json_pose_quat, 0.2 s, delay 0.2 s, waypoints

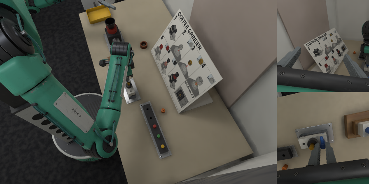R 382 -203 103, -2 1 -100, 19 98 0, 14. L 525 72 326, 44 -90 -7, -85 -39 -36, 110. Base. Camera 231 -695 944, 17 41 -90, 87 -50 -6
{"right": {"position": [0.382, -0.203, 0.103], "rotation": [0.009, -0.098, -0.995, -0.002], "gripper": 0.014}, "left": {"position": [0.525, 0.072, 0.326], "rotation": [0.249, 0.540, -0.494, 0.634], "gripper": 0.110}, "base": [0.000, 0.000, 0.000]}

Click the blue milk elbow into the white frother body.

{"right": {"position": [0.382, -0.202, 0.098], "rotation": [0.011, -0.098, -0.995, -0.004], "gripper": 0.000}, "left": {"position": [0.524, 0.071, 0.327]}}
